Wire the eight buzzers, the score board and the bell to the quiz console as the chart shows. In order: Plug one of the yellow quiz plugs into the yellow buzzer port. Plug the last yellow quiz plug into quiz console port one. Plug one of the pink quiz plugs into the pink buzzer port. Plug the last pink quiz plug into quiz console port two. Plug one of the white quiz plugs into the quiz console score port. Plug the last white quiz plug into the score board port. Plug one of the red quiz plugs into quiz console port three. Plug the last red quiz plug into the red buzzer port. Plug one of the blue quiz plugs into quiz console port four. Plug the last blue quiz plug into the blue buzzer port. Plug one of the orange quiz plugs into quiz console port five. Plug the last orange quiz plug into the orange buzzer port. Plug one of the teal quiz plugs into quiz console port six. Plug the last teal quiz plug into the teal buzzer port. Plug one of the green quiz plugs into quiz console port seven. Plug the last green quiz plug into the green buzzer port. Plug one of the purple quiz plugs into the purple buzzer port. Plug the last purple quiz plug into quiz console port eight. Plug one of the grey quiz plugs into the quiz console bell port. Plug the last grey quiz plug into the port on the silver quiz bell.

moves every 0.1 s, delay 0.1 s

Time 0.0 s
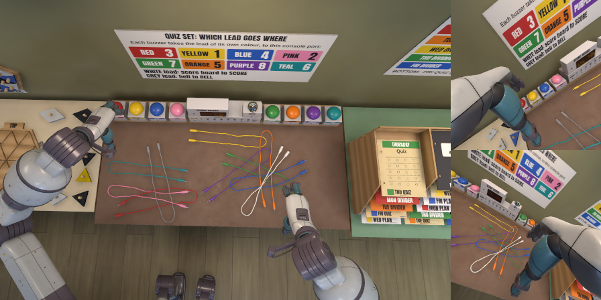C578 R557731246501600501511499599119t521486652i530630654m506630655e623737151 L411727314500600500489500401119t522514652i530370654m506370654e325732234

hold
Ri499500500m500498500
Ri497500500m500476498
Ri494500500m501446482
Ri493500499m502434454
Rm502453449
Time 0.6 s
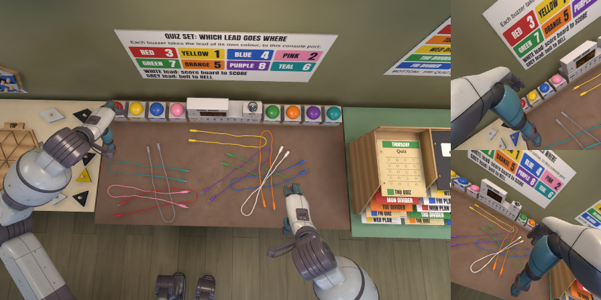C578 R557731246501600501511499599095t521486652i524628654m507574634e623737151 L411727314500600500489500401119t522514652i530370654m506370654e325732234

Rm502480464
hold
Rm500498492
Rm500500494
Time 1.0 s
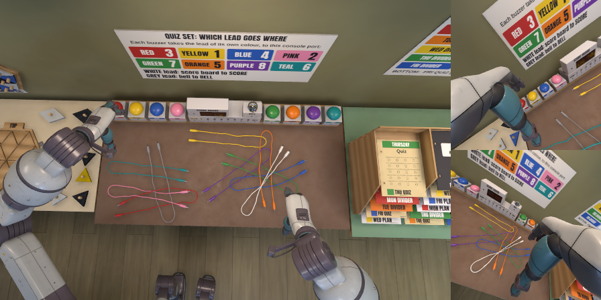C578 R557731246501600501511499599083t521486652i522625654m508554597e623737151 L411727314500600500489500401119t522514652i530370654m506370654e325732234

Li499500500m500502500
Li497500500m500524498
Li495500500m500554482
Li493500499m502566454
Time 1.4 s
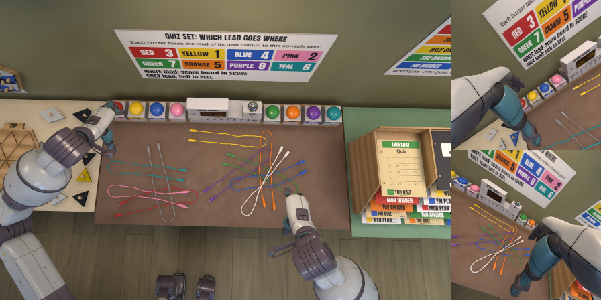C578 R557731246501600501511499599084t521486652i522625654m508554593e623737151 L411727314500600500489500401115t522514652i528371653m506386653e325732234

Lm503547449
Lm502520464
hold
Lm500502492
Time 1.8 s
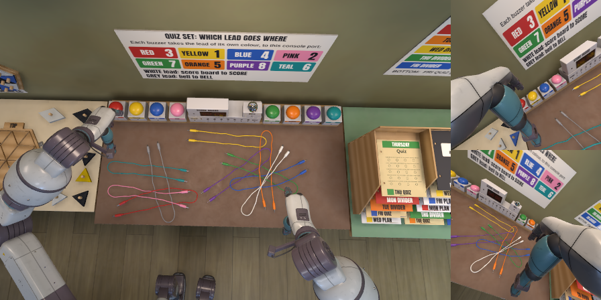C578 R557731246501600501511499599084t521486652i522625654m508554593e623737151 L411727314500600500489500401083t522514652i522374654m508446599e325732234

Lm500500494
R500498500 L500498500
R500494500e499499503 L500494499e505503503
R500488499e499495504 L500487499e508502504
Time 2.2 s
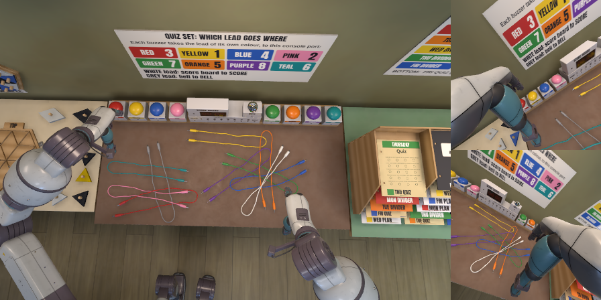C578 R557730246501600501511499599084t521486652i522625654m508554593e623737151 L411727314500600500489500401083t522514652i522374654m508446593e325732234

R500482499e498490503 L500482500e509497504
R500478499e498485504 L500478499e509490503
R500473500e497483507 L500472499e510486503
R499470500e497482509 L500469500e511484504
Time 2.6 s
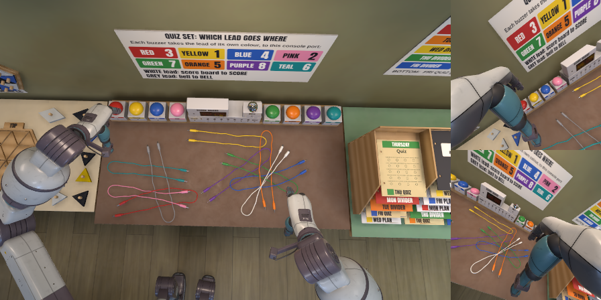C578 R557721245500600501511499599084t521486652i522625654m508554593e622731153 L411717314501600500489500401083t522514652i522374654m508446593e329729236

R499472500501500500500e497482506 L501472500e509483503
R500477500e498482504 L500476500501500500500e507483501
R500480500e498483502 L500480500e505485500
R500476500e498480503 L500477500e506483501
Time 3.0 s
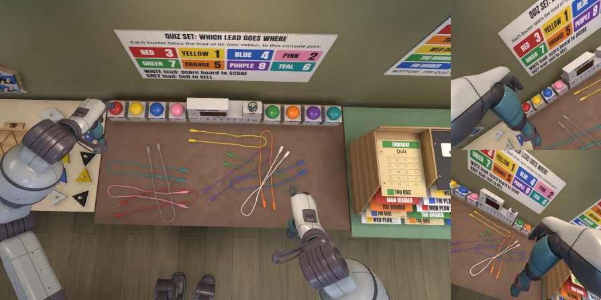C578 R557712246500600501511499599084t521486652i522625654m508554593e621724155 L411708314501600501489501401083t522514652i522374654m508446593e332722237

R500479500e498481502 L500479500e505483500
R500478500e498481501 L500479500e505483500
R500478500e498479501 L500477500e505481500
R500477500e499479501 L500477500e505481500
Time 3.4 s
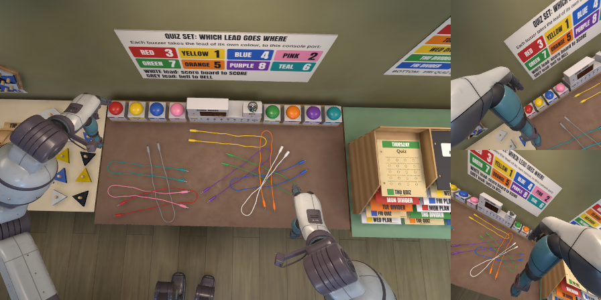C578 R556702246500600502511498599084t521486652i522625654m508554593e620716156 L411699314501600501489501401083t522514652i522374654m508446593e334715237

R500480499e499481501 L500480500e505483500
R500482500e499483500 L500482500e504484499
R500481500e499482499 L500480499e504483499
R500480500e499481499 L500480499e504483498
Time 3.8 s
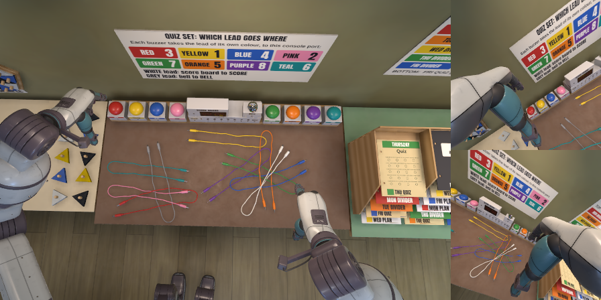C578 R556693245500600501511498599084t521486652i522625654m508554593e619709156 L411689314501600501489501401083t522514652i522374654m508446593e336708236

R500478499e499479499 L500478499e505481498
R500478500e498478498 L500478500e505481498
R500477500e498476498 L500477500e506480498
R500478500e498477497 L501479501e506481497
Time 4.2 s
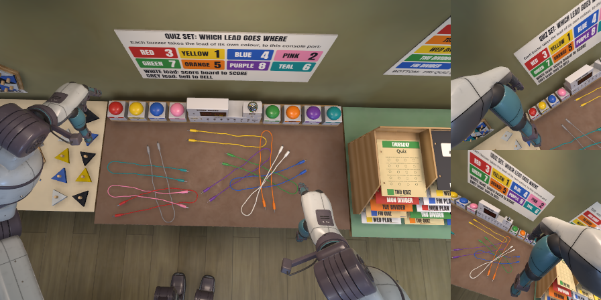C578 R557685245500600501511498599084t521486652i522625654m508554593e619700155 L411681314501600501489501401083t522514652i522374654m508446593e338701236

R500480500e498477495 L500481501e506482496
R500485501e499477492 L500486501e505484494
R500491501e499482493 L500493501e506491495
R500498501499500500500e499491496 L501500501499500501500e507500499
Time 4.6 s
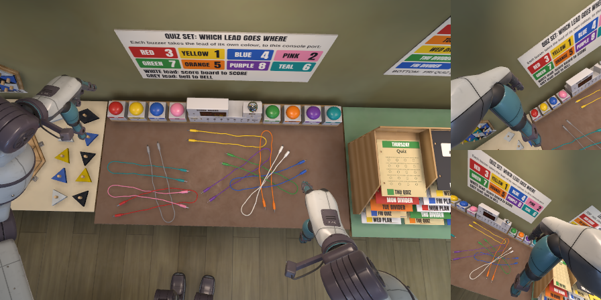C578 R557678246500600501511499599084t521486652i522625654m508554593e618691153 L411674314501600501489501401083t522514652i522374654m508446593e340695234

R500502502 L500504502e506505502
L500502502e503503502
hold
R500497499
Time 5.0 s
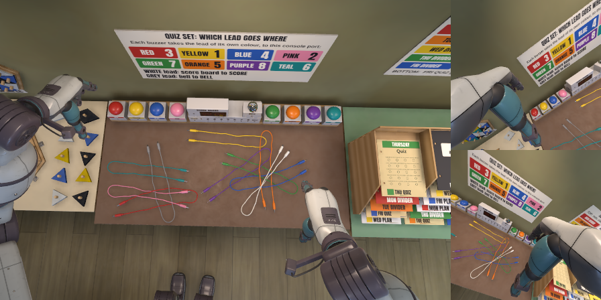C578 R557679246500600500511500599084t521486652i522625654m508554593e618691153 L411676315500600500489500401083t522514652i522374654m508446593e342696234

hold
hold
hold
R498501501500500501500
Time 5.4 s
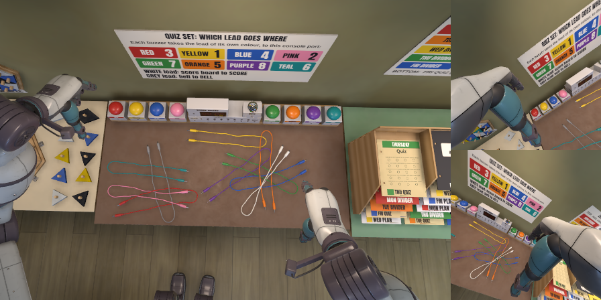C578 R557678246500600501511499599084t521486652i522625654m508554593e618691153 L411675314500600500489500401083t522514652i522374654m508446593e342696234

R496502501500501503500
R493502501499501504500
R492503500499502506500
R489504501499502507500e501499498
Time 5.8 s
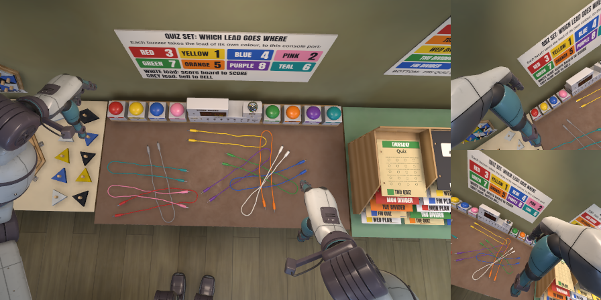C578 R554679246495600500512501599084t521486652i522625654m508554593e618692153 L411675314500600500489500401083t522514652i522374654m508446593e342696234

R488506502499503509500e501499496
R485506502498504511500e501500497
R483507502498504512500e500501498
R481507502497505513500e501502498
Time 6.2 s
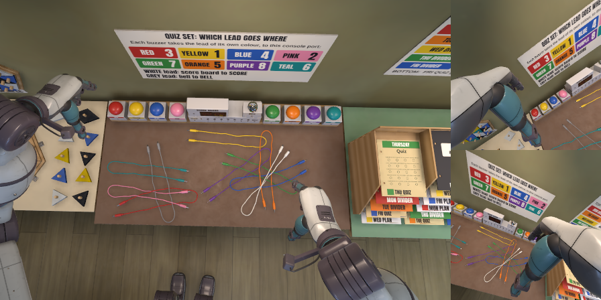C578 R547682247481598498517506598084t521486652i522625654m508554593e618692152 L411675314500600500489500401083t522514652i522374654m508446593e342696234

R480507502497506515500e500501498
R478507501496506517500e501503496
R477507501495507518500e501502496
R476506500493508520500e501502496
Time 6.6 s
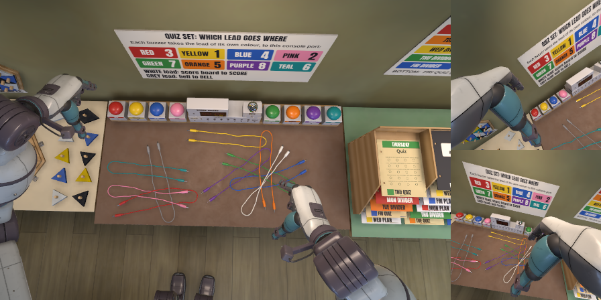C578 R539684247463593495522514597084t521486652i522625654m508554593e618693152 L411675315500600500489500401083t522514652i522374654m508446593e342696234

R475505500492509521500e500501497
R474505500490510522500e501503496
R473505500489511523500e501503496
R474504500487512524500e500503497
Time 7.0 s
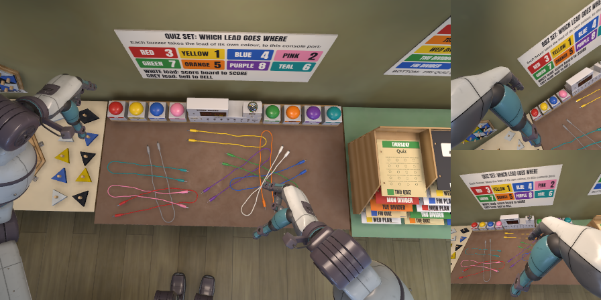C578 R527686247437577491528533590084t521486652i522625654m508554593e619694151 L411675314500600500489500401083t522514652i522374654m508446593e342696234

R475502501486513525500e501503495
R476500501484514525500e501502495
R477501501481515526500e501503495
R478499502479516527500e501503495
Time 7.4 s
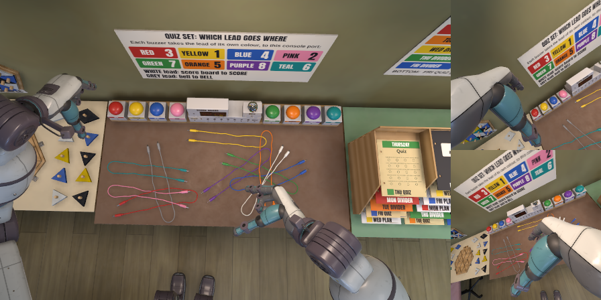C578 R516686247413549491527561575084t521486652i522625654m508554593e619695149 L411675314500600500489500401083t522514652i522374654m508446593e342696234

R480499503477516527500e501503495
R482499504475517527500e502503493
R484498505473517528500e501503494
R487500507471518528500e501503494
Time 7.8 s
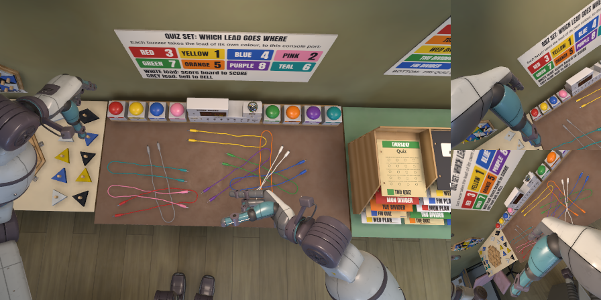C578 R507683249401512503513589544084t521486652i522625654m508554593e619696147 L411675315500600500489500401083t522514652i522374654m508446593e342696234

R490500508469518528500e500503495
R493502509467517528500e500503495
R495502510465517528500e501502494
R497504512462517529500e501503495
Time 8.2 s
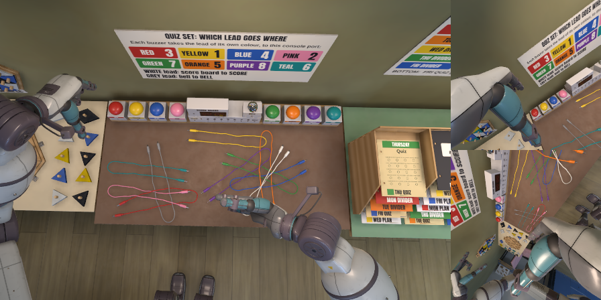C578 R503682253406481530481598501084t521486652i522625654m508554593e620697145 L411675314500600500489500401083t522514652i522374654m508446593e342696234

R498503512460517531500e501503494
R499503512458516533500e501503494
R501498512458516535500e501502493
R502494511460514536500e501502493
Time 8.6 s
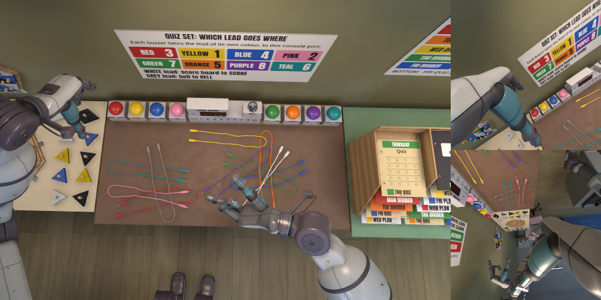C578 R503682261432473569433561458084t521486652i522625654m508554593e620698143 L411675314500600500489500401083t522514652i522374654m508446593e342696234

R504489509465513535500e501500492
R505486509471512532500e502499492
R507485509475512529500e501497494
R508485510477512526500e501498495
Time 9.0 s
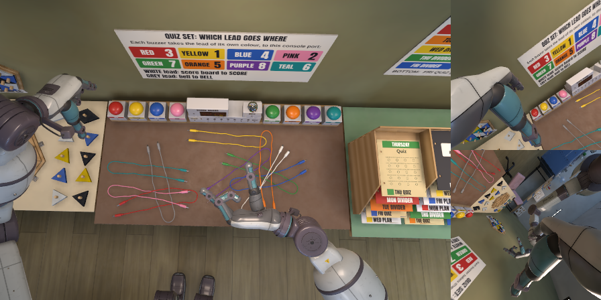C578 R506678265454483587411510455084t521486652i522625654m508554593e621697140 L411675314500600500489500401083t522514652i522374654m508446593e342696234

R512487512477513525500e501498495
R515492514475515525500
R518498516472516525500
R520502517471517525500
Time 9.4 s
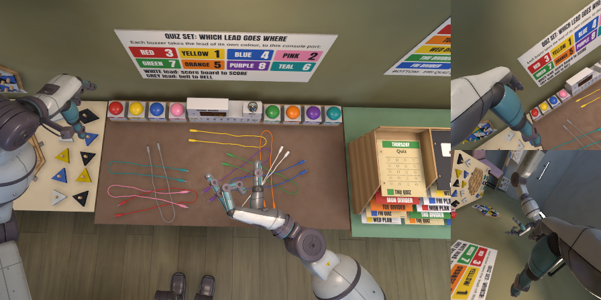C578 R512675271475504597409464478084t521486652i522625654m508554593e621696139 L411675314500600500489500401083t522514652i522374654m508446593e342696234

R521506517471517524500
R521510515472517523500
R521511512473517522500
R520512509474517522500
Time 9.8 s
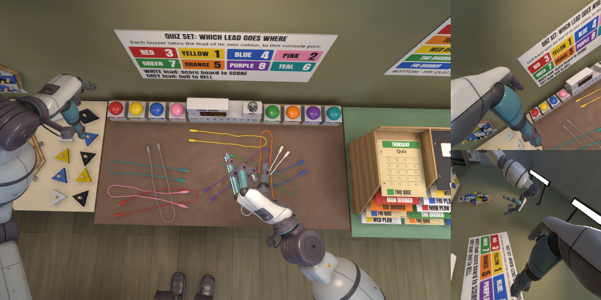C578 R522681278491543590429434525084t521486652i522625654m508554593e621694140 L411675314500600500489500401083t522514652i522374654m508446593e342696234

R519513506475517521500
R517514503477517520500
R516514500478517519500e498498508
R514514497478516518500e499496507
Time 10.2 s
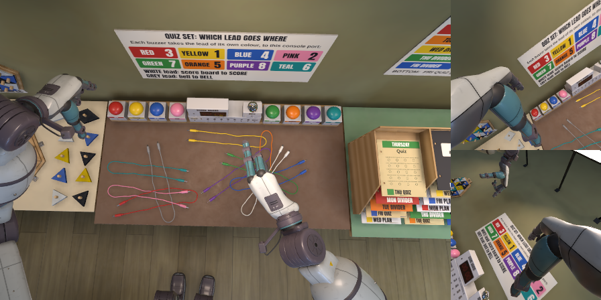C578 R528687279493566574456431557084t521486652i522625654m508554593e620695143 L411675314500600500489500401083t522514652i522374654m508446593e342696234

R513514494479516516500e500495505
R511514491480516515500e499496506
R510513490481516514500e499497507
R509513488482515512500e499497507
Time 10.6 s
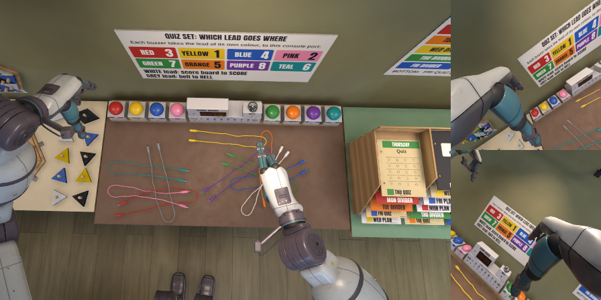C578 R534695275489585551490448585084t521486652i522625654m508554593e620693144 L411675314500600500489500401083t522514652i522374654m508446593e342696234

R508513487483515511500e499497506
R507511487485514510500
R506510486485513509500
R506510486486512507500
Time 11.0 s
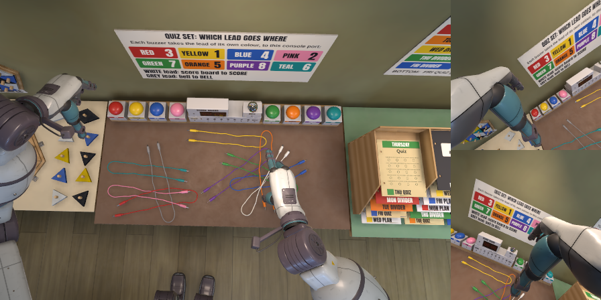C578 R536700270484592536511465593084t521486652i522625654m508554593e620692146 L411675314500600500489500401083t522514652i522374654m508446593e342696234

R505508486487512506500
R504507487489511505500
R504505487490510505500
R504505488491509504500
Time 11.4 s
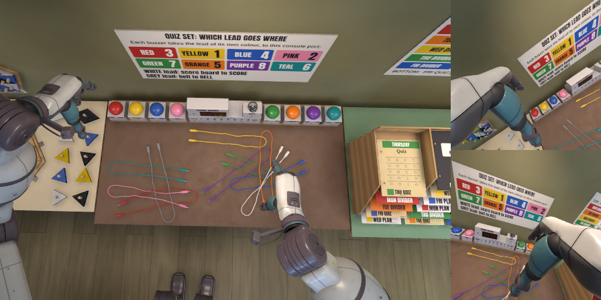C578 R538703264480595523529483594084t521486652i522625654m508554593e620692147 L411675315500600500489500401083t522514652i522374654m508446593e342696234

R503504489491508503500
R502503490493506502500
R502502492494505502500e500495502
R502502494495505501500
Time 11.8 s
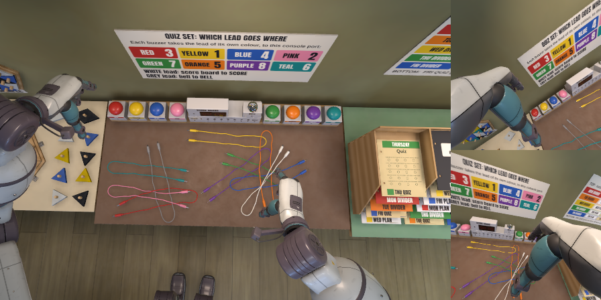C578 R539705259477596515539495592084t521486652i522625654m508554593e619691148 L411675314500600500489500401083t522514652i522374654m508446593e342696234

R502501495496504501500
R501501496
R501501498499501500500
hold
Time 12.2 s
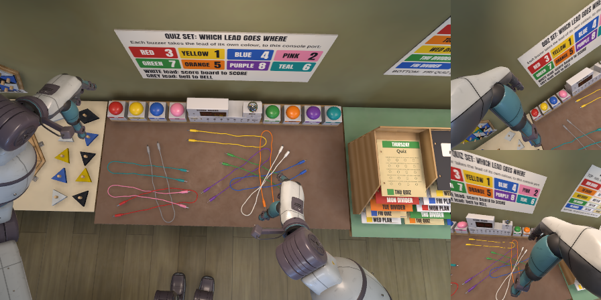C578 R540706257477597512544499590084t521486652i522625654m508554593e619690149 L411675314500600500489500401083t522514652i522374654m508446593e342696234

hold
hold
B500501501
B500507505
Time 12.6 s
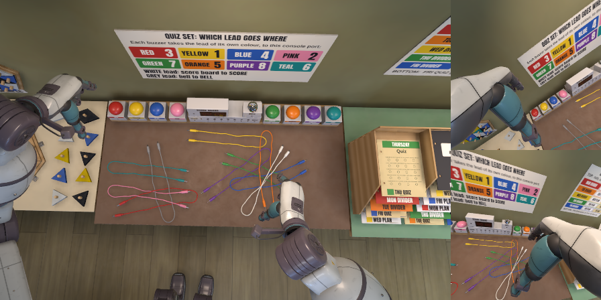C578 R540706257477597512544500590084t521486652i522625654m508554593e619690149 L411675314500600500490500401083t522514652i522374654m508446593e341696234

B500515512
R497499500 B499523518
B499527522
B499527521
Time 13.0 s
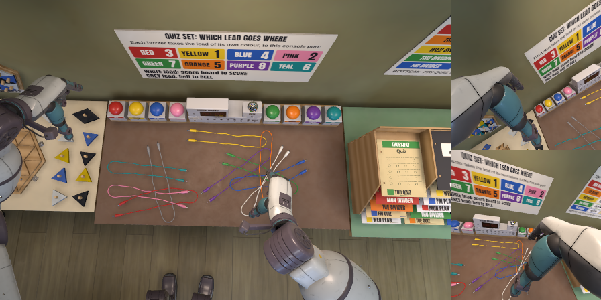C578 R523706262476597510539500592084t521486652i522625654m508554593e610690157 L391675313500600500495500400083t522514652i522374654m508446593e328696230

L498500500500500499500 B499521516
B499511508
hold
L509498499
